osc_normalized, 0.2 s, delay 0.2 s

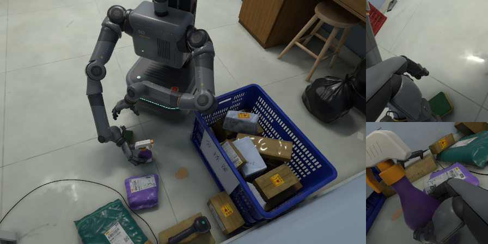R 520 100 71, -36 84 -41, 92 39 -1, 45, tips 17 13 124, 26 74 125, 6 76 125, -15 78 120. L 373 -78 184, 2 14 -99, -32 94 13, 96, tips 17 13 122, 29 -101 125, 6 -107 124, -18 -107 121. Camera 930 438 1186, -53 -17 -83, -38 93 5

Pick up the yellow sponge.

[0.000, 0.000, 0.000, 0.000, 0.000, 0.000, 0.06, -0.010, -0.151, 0.031, 0.000, 0.079, 0.015, 0.000, 0.050, 0.010, 0.003, 0.020, -0.001, 0.000, 0.000, 0.000, 0.000, 0.000, 0.000, -1.00, 0.000, 0.000, 0.000, 0.000, 0.000, 0.000, 0.000, 0.000, 0.000, 0.000, 0.000, 0.000]
